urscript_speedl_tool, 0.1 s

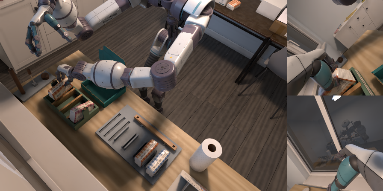R -293 641 691, 57 56 -61, -66 -13 -74, 119, tips 21 -14 152, 30 130 154, 6 130 155. L -370 1091 859, -33 94 -8, 74 20 -65, 13, tips 22 -34 153, 34 -67 155, 9 -68 155. Camera 1230, 9 81 58, 99 -11 0

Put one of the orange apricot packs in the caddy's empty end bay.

speedl(in_tool([-0.001, 0.000, -0.001, 0.00, 0.00, 0.00]), a=5) # right
rq_move(0) # right
set_thumb([0.000, 0.000, 0.000]) # right
set_index([0.000, 0.000, 0.000]) # right
set_middle([0.000, 0.000, 0.000]) # right
speedl(in_tool([0.038, 0.026, 0.120, 0.00, 0.00, 0.00]), a=5) # left
rq_move(255) # left
set_thumb([-0.001, 0.009, 0.001]) # left
set_index([0.000, 0.000, 0.000]) # left
set_middle([0.000, 0.000, 0.000]) # left
